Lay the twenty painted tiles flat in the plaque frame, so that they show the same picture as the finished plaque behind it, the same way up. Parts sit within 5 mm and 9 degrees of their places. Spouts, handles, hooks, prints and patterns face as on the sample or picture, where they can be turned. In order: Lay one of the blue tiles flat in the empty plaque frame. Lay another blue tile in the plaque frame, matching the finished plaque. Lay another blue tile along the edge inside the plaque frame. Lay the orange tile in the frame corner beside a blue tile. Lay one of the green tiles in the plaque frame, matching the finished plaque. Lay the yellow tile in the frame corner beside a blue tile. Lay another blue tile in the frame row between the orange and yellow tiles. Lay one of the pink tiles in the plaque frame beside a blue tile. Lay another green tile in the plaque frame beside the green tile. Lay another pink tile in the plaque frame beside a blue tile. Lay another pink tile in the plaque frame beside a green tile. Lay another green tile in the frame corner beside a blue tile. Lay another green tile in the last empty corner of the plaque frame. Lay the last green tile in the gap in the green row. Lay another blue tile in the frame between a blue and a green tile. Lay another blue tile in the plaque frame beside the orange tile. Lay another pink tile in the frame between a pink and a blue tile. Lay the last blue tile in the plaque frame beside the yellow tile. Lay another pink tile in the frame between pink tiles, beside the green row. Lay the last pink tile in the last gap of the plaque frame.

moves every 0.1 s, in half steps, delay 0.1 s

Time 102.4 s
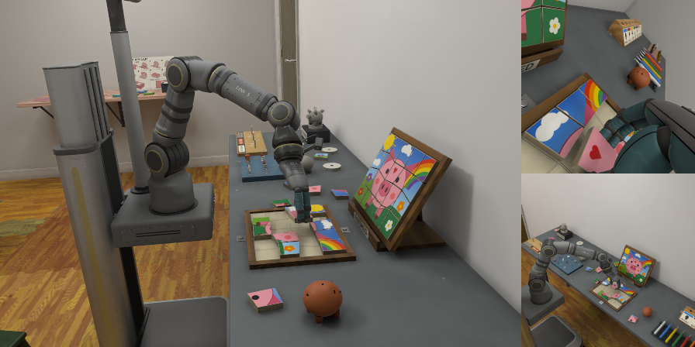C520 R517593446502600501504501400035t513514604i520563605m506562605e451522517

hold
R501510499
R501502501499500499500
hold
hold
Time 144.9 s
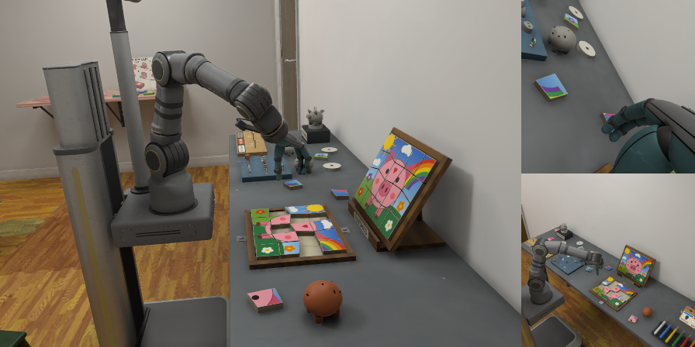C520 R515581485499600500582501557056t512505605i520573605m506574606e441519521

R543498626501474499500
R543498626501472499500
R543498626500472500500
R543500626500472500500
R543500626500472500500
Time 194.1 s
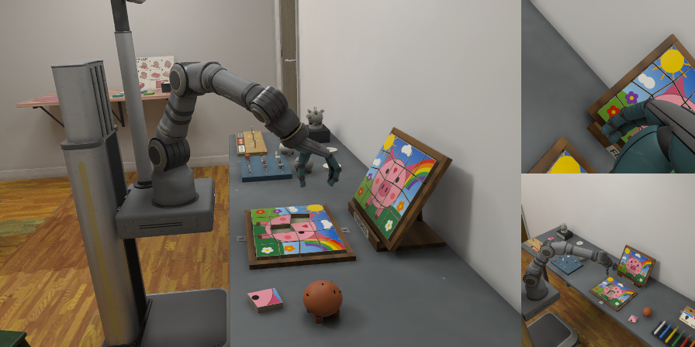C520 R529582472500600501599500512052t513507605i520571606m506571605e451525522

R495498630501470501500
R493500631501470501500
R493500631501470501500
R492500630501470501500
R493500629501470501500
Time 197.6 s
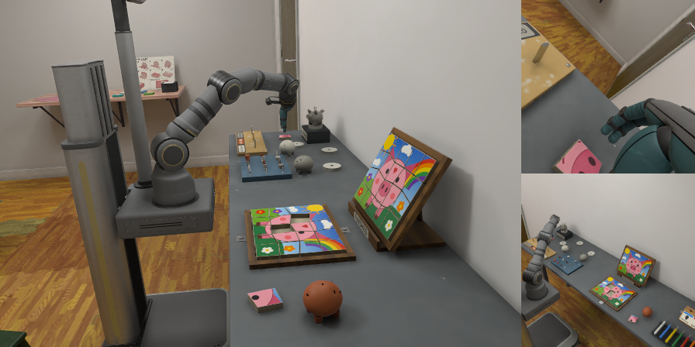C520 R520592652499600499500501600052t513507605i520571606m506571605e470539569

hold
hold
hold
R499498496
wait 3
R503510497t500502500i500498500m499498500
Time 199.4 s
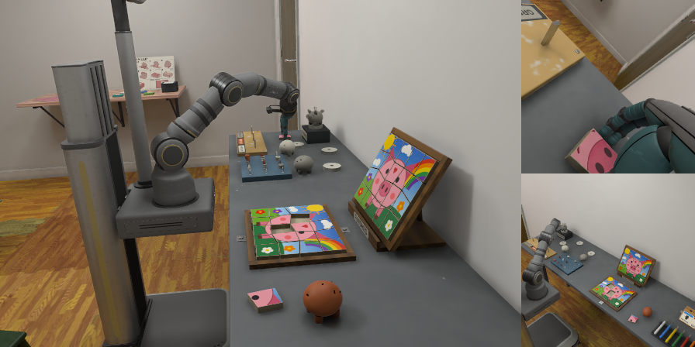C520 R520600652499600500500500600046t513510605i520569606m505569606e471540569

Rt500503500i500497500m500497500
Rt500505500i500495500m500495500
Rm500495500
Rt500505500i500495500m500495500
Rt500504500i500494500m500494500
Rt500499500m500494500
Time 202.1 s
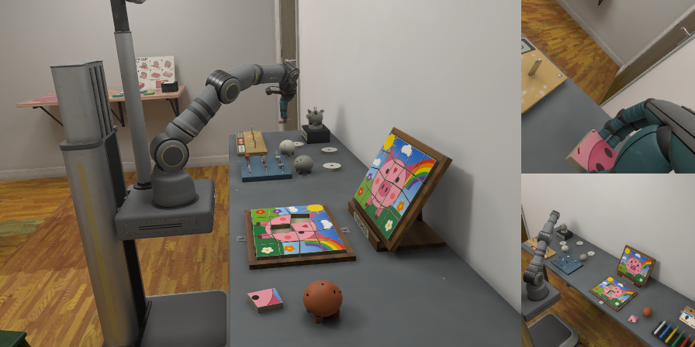C520 R520582647499600499500501600034t513516605i520563606m506562605e469538566

B499441500
B499436500
B500435499
B500438499
R500500500 B500446500
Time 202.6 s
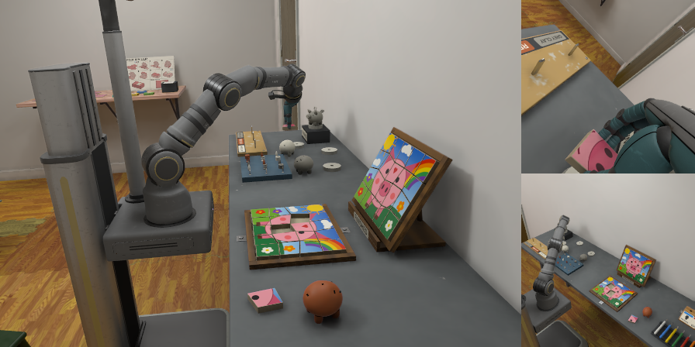C520 R523582617499600500500500600034t513516605i520563606m506562605e471538538

B499457500
B499471500
B500486500
hold
hold
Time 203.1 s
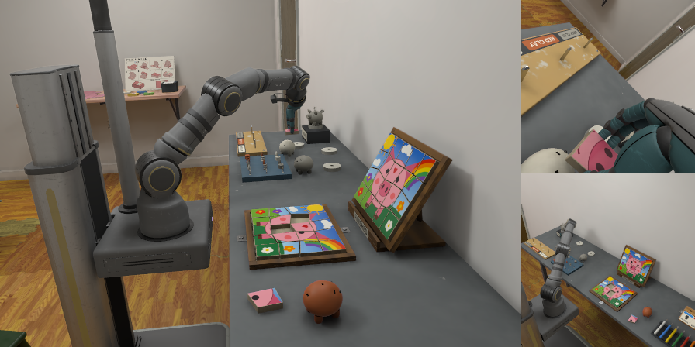C520 R524582600499600500500500600034t513516605i520563606m506562605e472538519

hold
hold
R499494482
R497492462
R493490425500498500500
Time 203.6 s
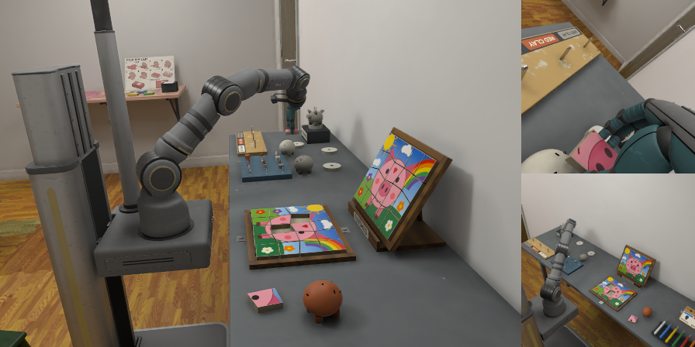C520 R524582600499600500500500600034t513516605i520563606m506562605e472538519

R490494395
R488496369500496500500
R485498359
R486498355500496500500
R485500354499496501500
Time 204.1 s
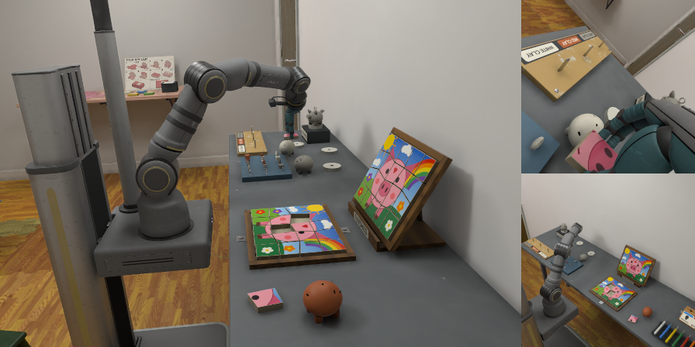C520 R521581577499600500498500600034t513516605i520563606m506562605e464527505

R486500355499496501500
R485500354499496501500
R488498354499496501500
R488498354499496501500
R488498354499496501500
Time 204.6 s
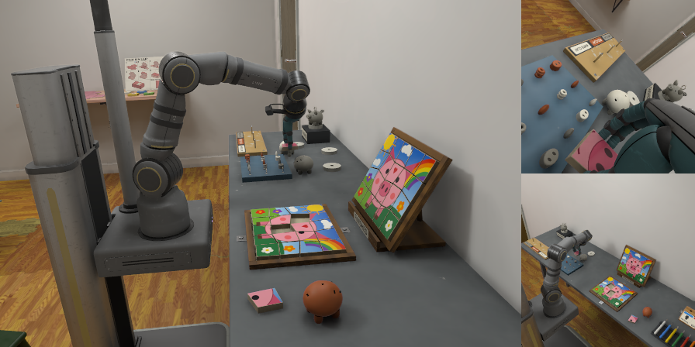C520 R518581546500600500496500600034t513516605i520563606m506562605e451519495

R486498355499496501500
R485498354500496503500
R488498354499496501500
R488500354500496500500
R488498354500496500500
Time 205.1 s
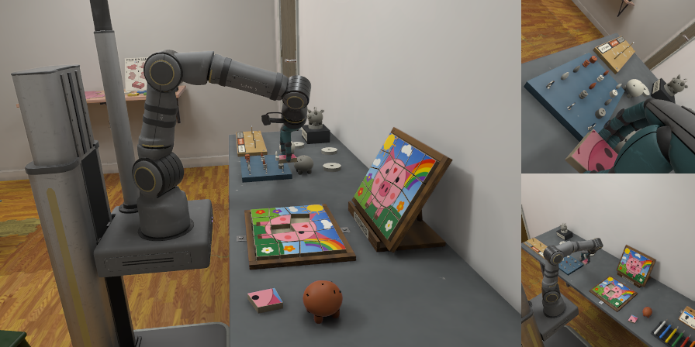C520 R514581515499600500494500600034t513516605i520563606m506562605e444518492

R486498352499496501500
R488498354499496501500
R488500354499496501500
R488500354499496501500
R486500355499496501500
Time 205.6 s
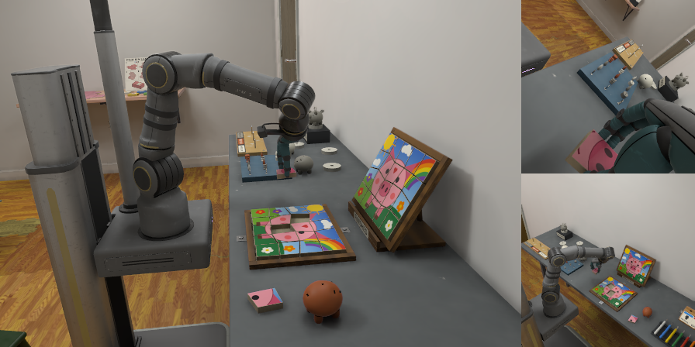C520 R511581485499600500491500600034t513516605i520563606m506562605e445518487

R486500355499496501500
R486508355500496500500
R487518359500496500500
R488544378
R491564402
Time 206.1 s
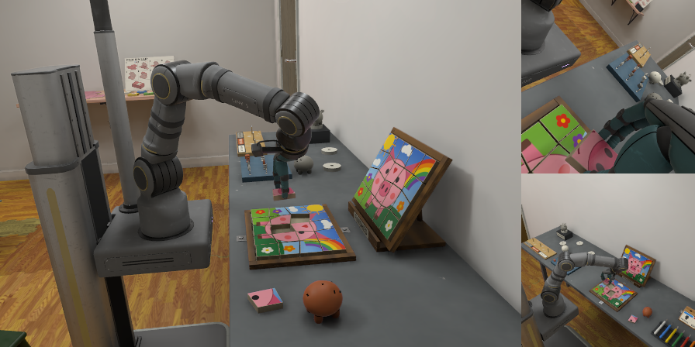C520 R508583454499600500488499599034t513516605i520563606m506562605e452523476

R495568439499498501500
R497554467
R499532490
hold
hold
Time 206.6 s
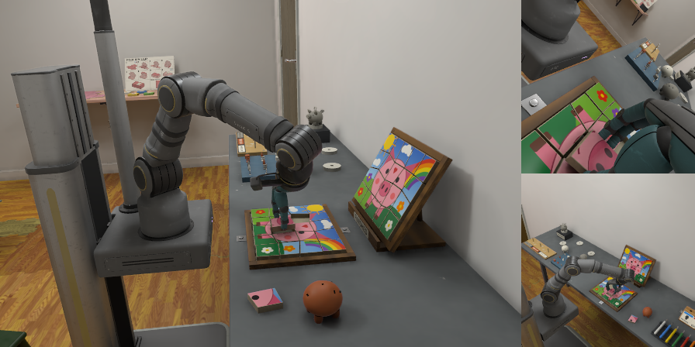C520 R506594443498600500487500599034t513516605i520563606m506562605e457529467

hold
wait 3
R503500503
hold
hold
hold
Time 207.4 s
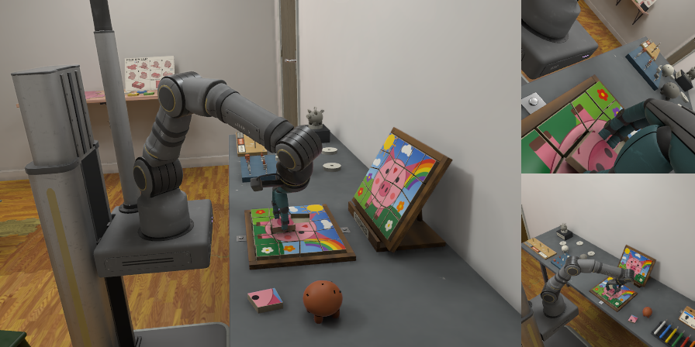C520 R507595444498600500487500599034t513516605i520563606m506562605e457529468

R498500507
R497500511
R497502511
hold
R501508501
R501510499
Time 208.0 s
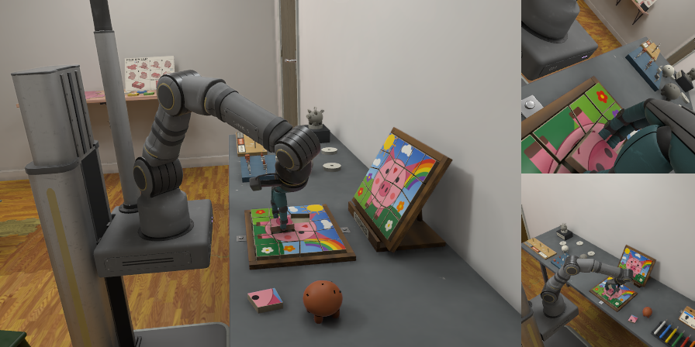C520 R506595445498600500487500599034t513516605i520563606m506562605e456528468

R501512499
hold
R500504500
hold
hold
Rt501506499i500496499m499497499
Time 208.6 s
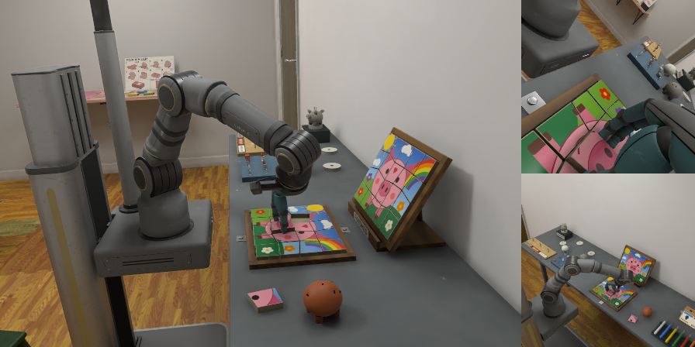C520 R506597445499600500487500599034t513515605i520563606m506562605e457528468

R500502500t500502500i500499500m500499500
Rt500499500i500501500m500501500
R500498500t500499500i500502500m500502500
R500496500t500499500i500503500m500503500
R501492501t500498500i500503500m500503500
R501482501t500495500i500506500m500506500
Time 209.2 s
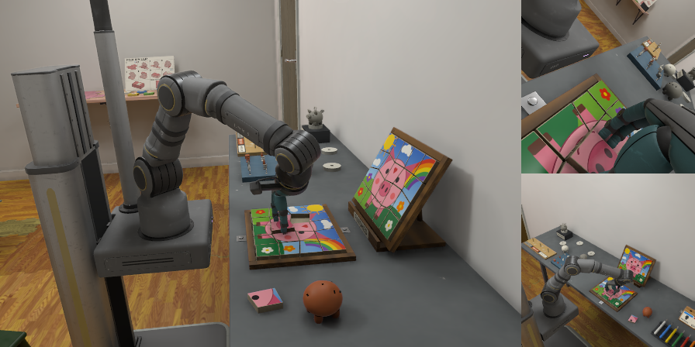C520 R506597445498600500487500599038t513514605i520564606m505564605e456528468

R500476497500502500500t500490500i500510500m500510500
R499476484500510500500t500492500m500508500
R496484466500524500500i500505500
R490492436500542500500
R487496409500560500500
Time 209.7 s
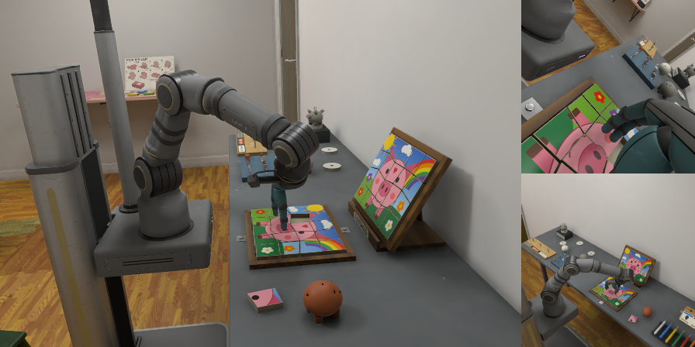C520 R506593443498600500492500600057t512505605i520575606m505574605e456528468

R483500390500572500500
R482500380499580499500
R481500379499582499500
R482500378499582499500
R482500378500582500500
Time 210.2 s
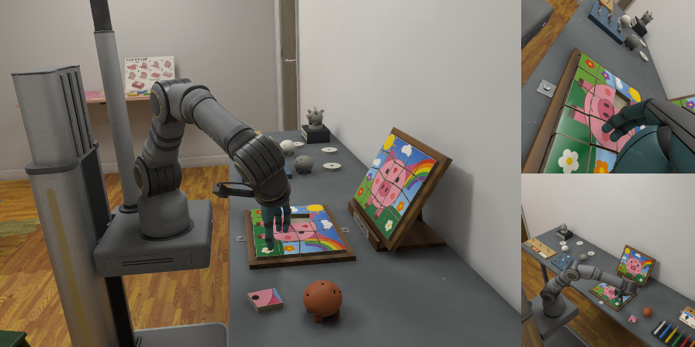C520 R502592421499600500542500591058t512504605i520575606m505574605e453531460

R484500379500580500500
R482500383500578500500
R483500393500572500500
R487500415497558500500
R493500442497540500500
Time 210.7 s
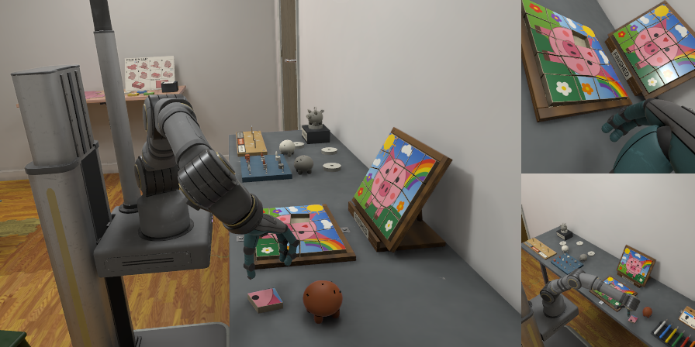C520 R498592396499600502585500553058t512504605i520575606m505574605e450538451

R498498469497522500500
hold
hold
hold
hold
R501512501500500500500t500502500i500497500m500498500
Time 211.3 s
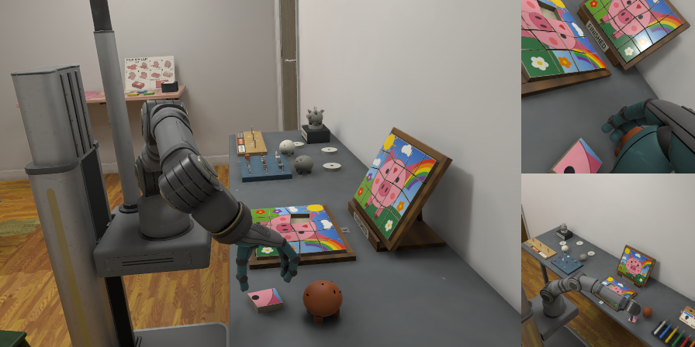C520 R497592388499600501593500536058t512504605i520575606m505574605e450540449

R500524503t500504500i500500499
R500536503t500502500
R500538500t500502500i500501500m500499500
R500532500t500500499i500498500
R501522499t500500499
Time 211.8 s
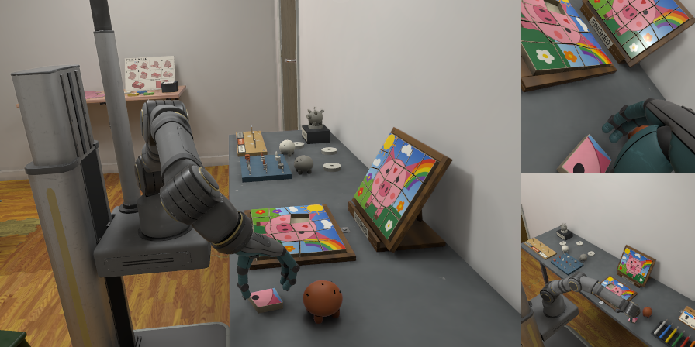C520 R497597388499600501593500536054t513507605i520574605m505572605e450540449

R501512501t500499500
hold
hold
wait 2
Rt500505500i500494500m500495500
hold
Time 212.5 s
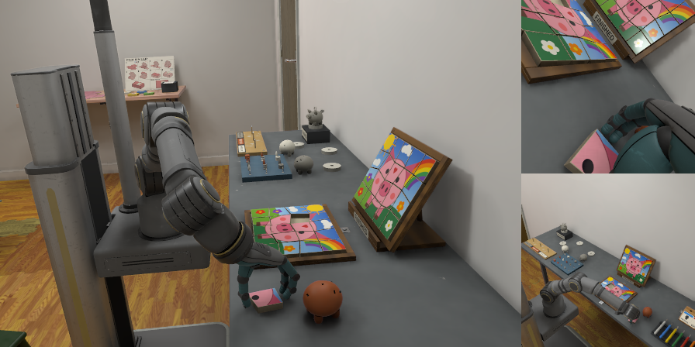C520 R497600388499600501593500536053t513506604i520572605m505572605e450540448

Rt500505500m500495500
Rt500505500i500495500m500495500
Ri500495500m500495500
Rt500499500i500501500m500495500
Rt500501500i500499500m500499500
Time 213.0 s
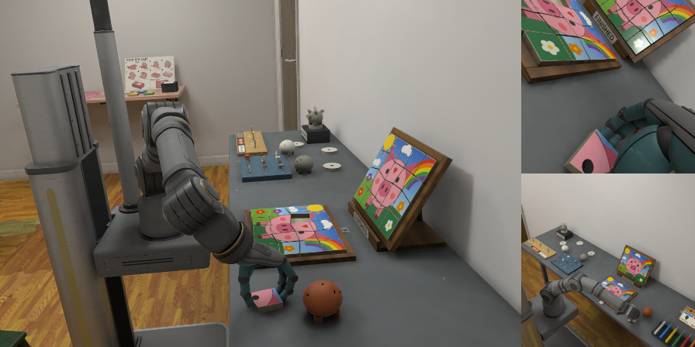C520 R497600388499600501593500536042t513511605i520565605m505565605e450540448

Rt501507500i500498500m500499500
Rt501511499i500496500m500498499
Rt501510499
R501492501t500509499i499494500m500495499
R501478501i499494499
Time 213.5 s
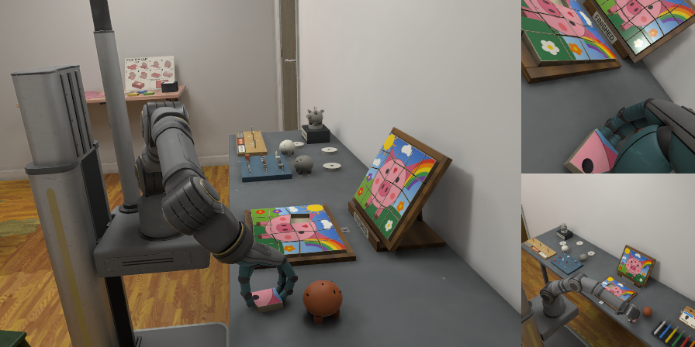C520 R497600388499600501593500536040t513512605i520566606m505565605e450540448

R502464509500496500500
R506454521500490500500
R515458549500476500500
R525472583500460500500
R532488612500444500500
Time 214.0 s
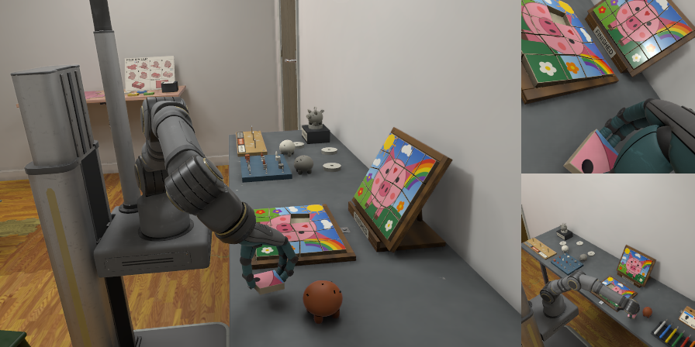C520 R498593392499600501590500543040t513512605i520565605m505564605e450538450

R538496630501434501500
R540498638501430501500
R539500640501430501500
R539500640500430500500
R539500640500430500500
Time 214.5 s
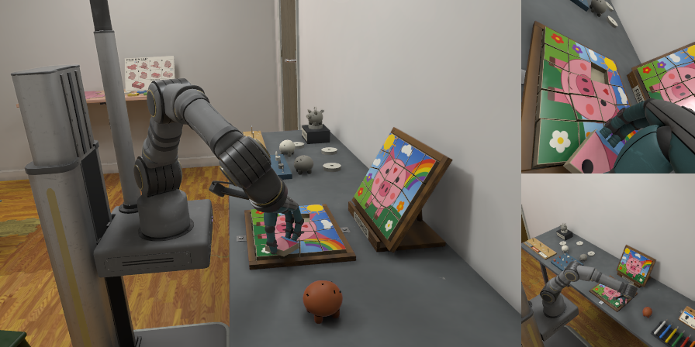C520 R506592420499600500560500580040t513512605i520565605m505564605e452531460

R541498639500428500500
R541498639501430501500
R537500629501434501500
R532500609501446501500
R522504577501460499500
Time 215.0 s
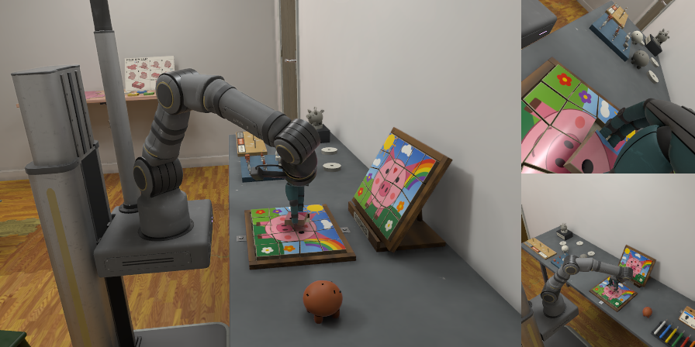C520 R515592449499600499513501599040t513512605i520565605m505564605e456527469

R512512543501478499500
R505514517
R501512504
hold
hold
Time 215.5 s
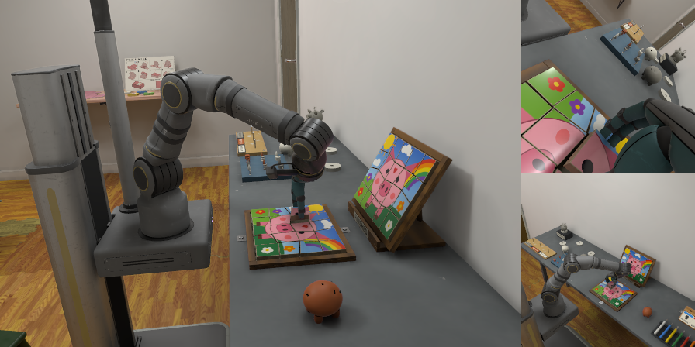C520 R517594457499600500499500600040t513512605i520565605m505564605e458527471

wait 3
R500500500
R500502500
R500508500
R500510500
R501510499
R501506499
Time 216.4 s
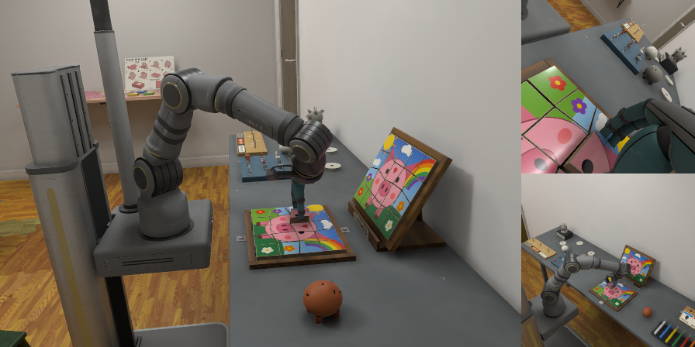C520 R517596457499600500499500600040t513512605i520565605m505564605e458527471

hold
hold
R500500500
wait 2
R500500500500502500500t500505500i500498500m500498500
R500502500t500501500i500499500m500499500
Rt500499500i500501500m500501500
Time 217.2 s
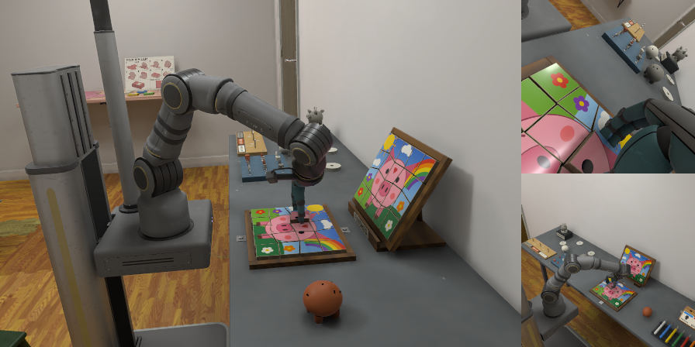C520 R517597457499600500500500600040t512511605i520565605m505564606e458528471

R500500500t500499500i500502500m500502500
R500496500t500498500i500503500m500503500
R500492500t500497500i500503500m500504500
R500486500t500492500i500508500m500511500
R500478500t500489500i500512500m500514500
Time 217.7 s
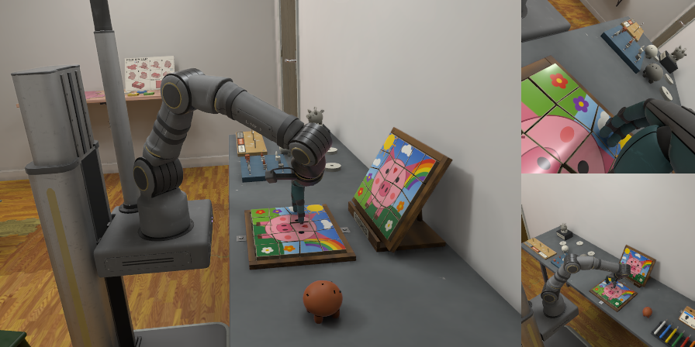C520 R517596457499600500500500600046t512509605i520568605m505567605e458527471

R497462503t500492500m500511500
R494446505
R481430515
R468418524
R447414537
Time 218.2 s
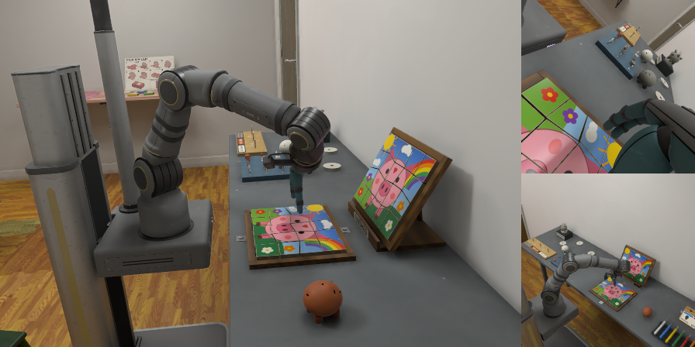C520 R516589457499600500500500600068t512499605i520579605m505580605e455525473

R433418548
R430432551
R436450545
R452470533501498501500
R467484523
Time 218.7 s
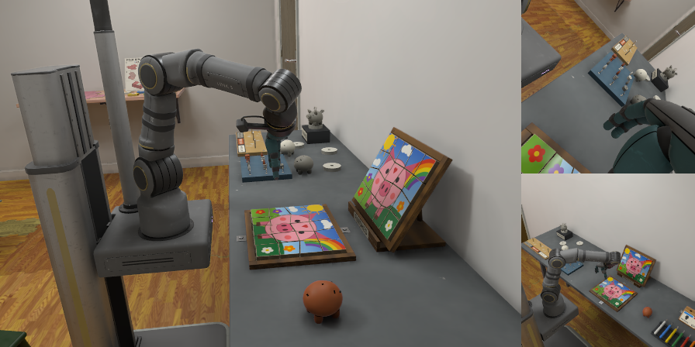C520 R503572467500600499500501600068t512499605i520580605m505580605e442518485

R484494512
hold
hold
hold
hold
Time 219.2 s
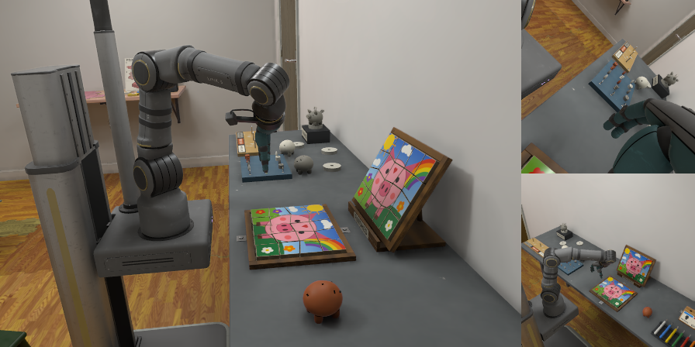C520 R499570470499600500500500600068t512499605i520580605m505580605e439517488

hold
hold
hold
hold
hold
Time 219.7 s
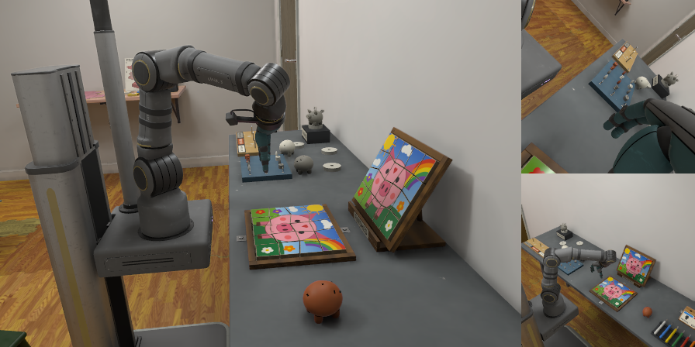C520 R499570470499600500500500600068t512499605i520580605m505580605e439517488

done
